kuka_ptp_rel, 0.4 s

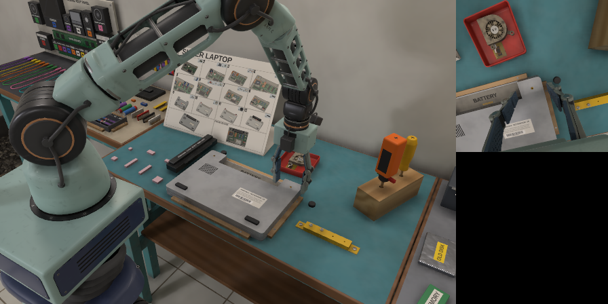R joints 44 57 23 91 -32 39 2, 509 -249 56, 0 0 -100, -12 -99 0, 74. Torso joints 444. Base. Camera -277 -503 709, 72 41 -56, 49 -87 -2

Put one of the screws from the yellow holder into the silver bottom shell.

PTP_REL {A1 8.62, A2 -1.64, A3 0.71, A4 1.80, A5 0.41, A6 0.13, A7 -7.86}
GRIP(21.6)
